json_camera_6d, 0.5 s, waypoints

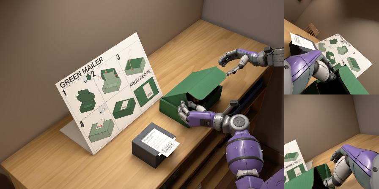R 345 -114 1448, -81 55 20, -28 -67 69, 59, tips 15 10 124, 21 84 125, 4 84 125, -12 84 121. L 163 36 1332, -41 -48 77, 91 -28 31, 1, tips 16 -39 125, 22 -55 126, 5 -55 125, -12 -51 122. Base. Camera 1035, 0 -74 -68
{"right": {"position": [0.345, -0.114, 1.448], "rotation": [-0.517, -0.506, -0.691, -0.275, -0.666, 0.694], "gripper": 0.059, "thumb": [0.015, 0.010, 0.124], "index": [0.021, 0.084, 0.125], "middle": [0.004, 0.084, 0.125], "ring": [-0.012, 0.084, 0.121]}, "left": {"position": [0.163, 0.036, 1.332], "rotation": [-0.069, -0.829, -0.555, 0.908, -0.283, 0.310], "gripper": 0.001, "thumb": [0.016, -0.039, 0.125], "index": [0.022, -0.055, 0.126], "middle": [0.005, -0.055, 0.125], "ring": [-0.012, -0.051, 0.122]}, "base": [0.000, 0.000, 0.000]}

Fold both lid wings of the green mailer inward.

{"right": {"position": [0.309, -0.147, 1.405], "rotation": [-0.670, -0.085, -0.737, -0.572, -0.575, 0.586], "gripper": 0.059, "thumb": [0.015, 0.010, 0.124], "index": [0.021, 0.084, 0.125], "middle": [0.004, 0.085, 0.125], "ring": [-0.012, 0.084, 0.121]}, "left": {"position": [0.163, 0.037, 1.334], "rotation": [-0.072, -0.832, -0.550, 0.910, -0.281, 0.306], "gripper": 0.000, "thumb": [0.017, -0.052, 0.121], "index": [0.020, -0.044, 0.122], "middle": [0.005, -0.053, 0.124], "ring": [-0.012, -0.050, 0.121]}, "base": [0.000, 0.000, 0.000]}
